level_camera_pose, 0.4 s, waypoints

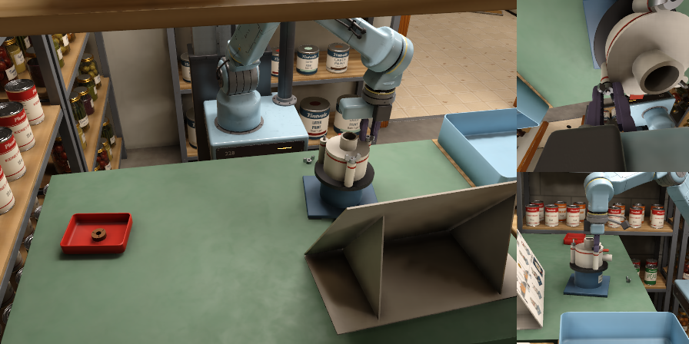R 257 556 869, -1 100 0, -99 -1 -14, 13. Base. Camera 721, 0 61 79, 100 -1 0
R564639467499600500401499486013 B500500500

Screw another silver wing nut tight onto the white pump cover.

R564639467499600500401499487024
